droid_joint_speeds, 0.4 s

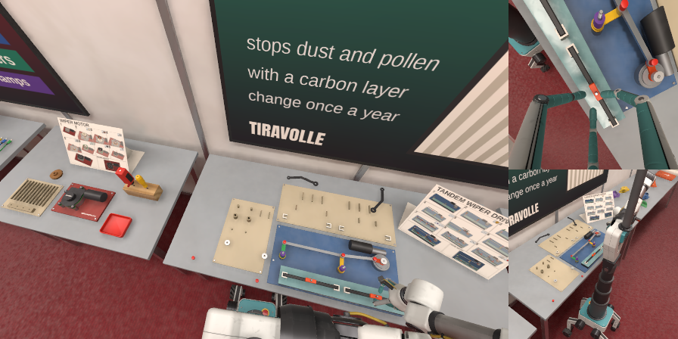R joints 2 121 -73 139 39 -22 127, 189 -504 103, 6 -1 -100, 43 -90 3, 34, tips 0 -23 200, 20 12 200, -20 11 199. Torso joints 476. Base. Camera 44 -3 1179, 55 8 -83, 13 -99 -1

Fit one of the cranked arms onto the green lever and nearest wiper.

[0.00, 0.00, 0.00, 0.00, 0.00, 0.01, 0.00, 0.80, 0.000, 0.000, 0.000, 0.000, 0.000, 0.000, 0.000, 0.000, 0.000, 0.000, -0.003, -0.006, 0.017]
